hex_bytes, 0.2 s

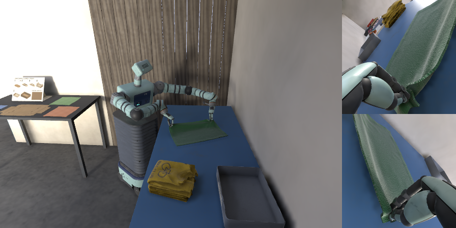R -18 787 1470, 2 100 -8, 79 -7 -61, 0, tips 10 30 105, 18 40 105, 4 44 106. L 339 786 1573, 2 100 -8, 16 7 98, 0, tips 11 -35 104, 17 -34 102, 3 -44 107. Base. Camera 848, -1 42 91, 100 2 0

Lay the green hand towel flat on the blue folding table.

85B77F86284F839802FFF80080080080080080080080080084188E85F7C082B86EFFF800800800800800800800800800800800800
